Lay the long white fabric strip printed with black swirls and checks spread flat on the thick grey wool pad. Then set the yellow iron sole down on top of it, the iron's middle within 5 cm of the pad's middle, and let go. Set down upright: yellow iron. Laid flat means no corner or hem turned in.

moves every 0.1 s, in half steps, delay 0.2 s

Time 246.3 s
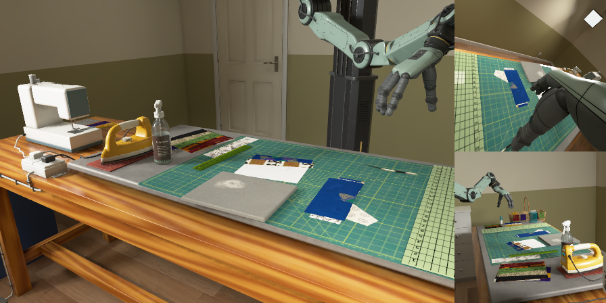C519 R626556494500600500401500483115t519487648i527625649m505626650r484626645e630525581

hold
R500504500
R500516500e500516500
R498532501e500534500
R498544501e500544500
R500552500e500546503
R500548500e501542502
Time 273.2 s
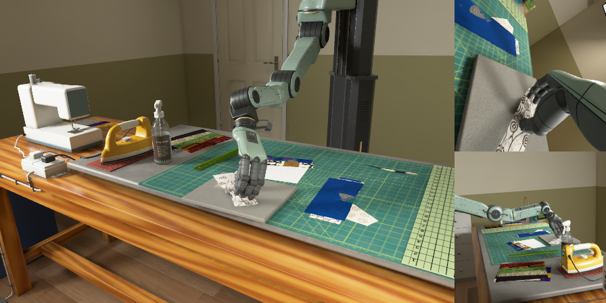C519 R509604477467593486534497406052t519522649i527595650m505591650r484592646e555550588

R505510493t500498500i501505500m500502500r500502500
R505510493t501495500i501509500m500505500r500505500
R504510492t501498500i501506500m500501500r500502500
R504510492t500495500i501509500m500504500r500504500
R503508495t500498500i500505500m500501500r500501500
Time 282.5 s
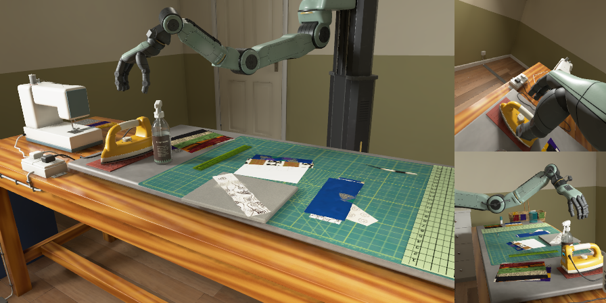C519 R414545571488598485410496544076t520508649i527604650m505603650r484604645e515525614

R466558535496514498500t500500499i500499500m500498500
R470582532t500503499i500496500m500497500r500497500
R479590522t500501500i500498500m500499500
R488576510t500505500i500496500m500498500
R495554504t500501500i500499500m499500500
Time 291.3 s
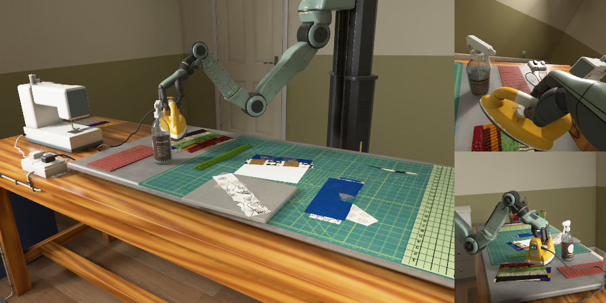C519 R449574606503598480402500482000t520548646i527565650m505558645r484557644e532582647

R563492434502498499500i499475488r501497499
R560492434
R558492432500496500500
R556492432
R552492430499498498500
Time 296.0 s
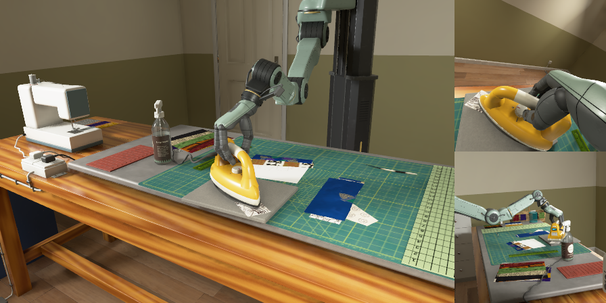C519 R504586488506598481405500470018t520536648i529577649m505571647r484571645e562556587

Rt500487501i499510501m500515502r500513500
Rt500487501i500510501m500514501r499513500
Rt500491500i500508500m500509500r500512501
Rt500496500
Rt500500499m500502500
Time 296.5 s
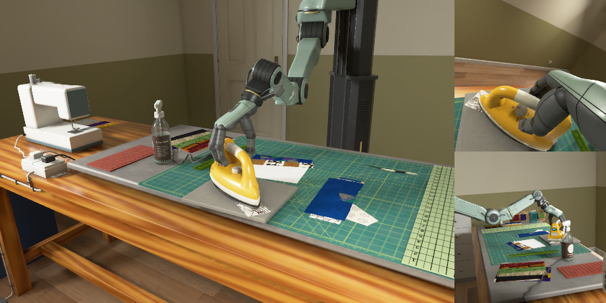C519 R504586488506598481405500470059t519516649i527594650m505594650r484594645e562556587

Rt500501500
hold
R500494500
R500484500
R500468500
R501450502
R502438506
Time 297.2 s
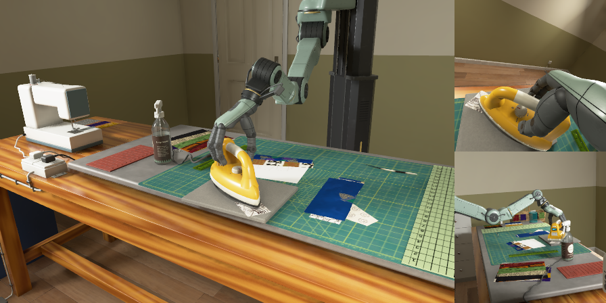C519 R504584488506598481405500470060t519516649i528596650m505595650r484596646e562555587

R506432511
R509432518
R513434526
R513442526
R509460518
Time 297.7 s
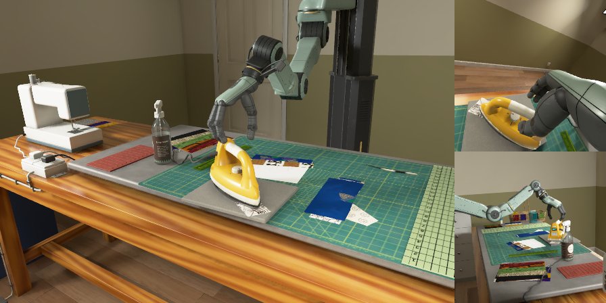C519 R506566491506598480404500470060t519516649i528596650m505595650r484596646e561551585

R506478511
hold
hold
hold
hold
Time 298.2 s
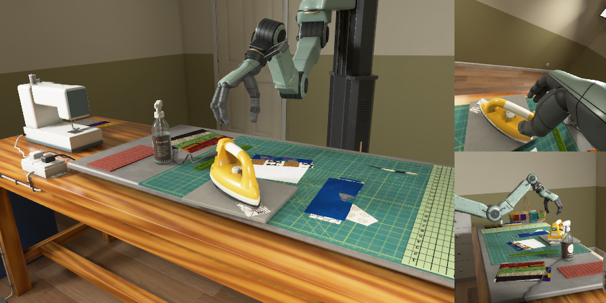C519 R508558494506598480405500470060t519516649i528596650m505595650r484596646e561551585

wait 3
R497500500
R497502500
hold
R500500500
hold
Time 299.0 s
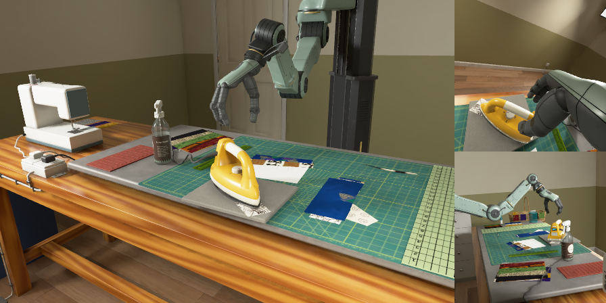C519 R507559494506598481405500470060t519516649i528596650m505595650r484596646e561551585

hold
hold
hold
hold
hold
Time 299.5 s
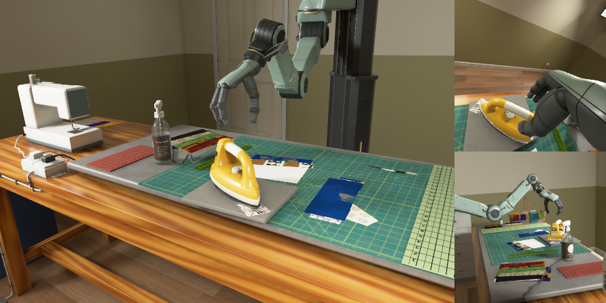C519 R507559494506598481405500470060t519516649i528596650m505595650r484596646e561550585

hold
hold
hold
hold
hold
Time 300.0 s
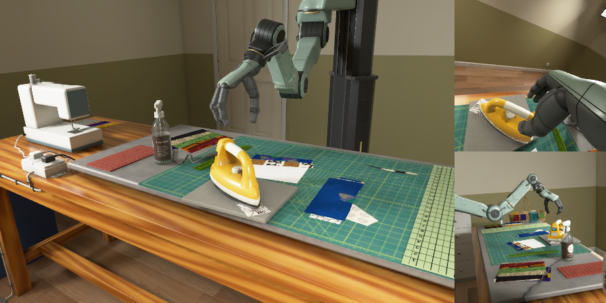C519 R507559494506598481405500470060t519516649i528596650m505595650r484596646e561550585

done
